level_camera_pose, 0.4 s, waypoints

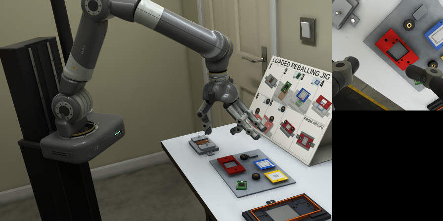R 123 514 1111, 1 100 0, 84 0 -54, 68, tips 0 -56 176, 30 124 158, 0 36 164, -30 124 158. Base. Camera 644, -4 35 93, 99 13 0
R531628528501600500584500446068t500500500i500500500m500500500r500500500 B500500500

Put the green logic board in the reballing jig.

R533637514500600499543499410050t500518484i500501499m500499496r500501499
